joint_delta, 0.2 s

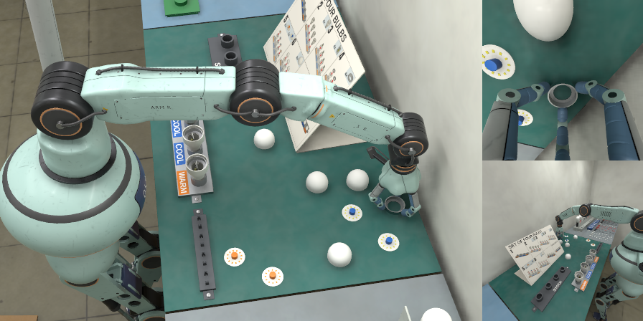R joints 9 77 37 1 59 -10, 693 -111 17, 6 -1 -100, 100 1 6, 47, tips 0 -31 147, 27 16 147, -28 16 147. Torso joints 311. Base. Camera 228 -902 1265, 7 62 -78, 99 -14 -2

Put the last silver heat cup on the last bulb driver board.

R500500500500500500482t500509497i488493496m512493496
